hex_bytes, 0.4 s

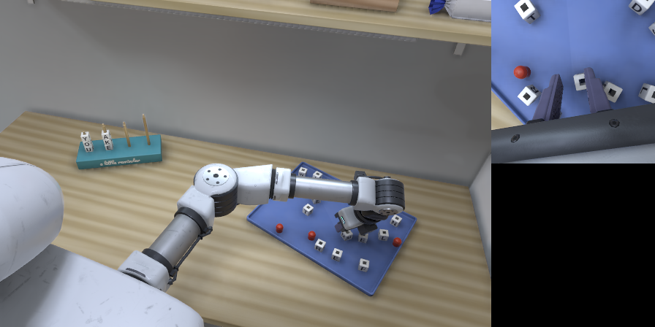R 275 814 643, -16 91 38, 93 1 37, 29. Base. Camera 867, 1 68 73, 100 -2 0

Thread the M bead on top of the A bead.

79C8597EE8028067F6BCE800800800
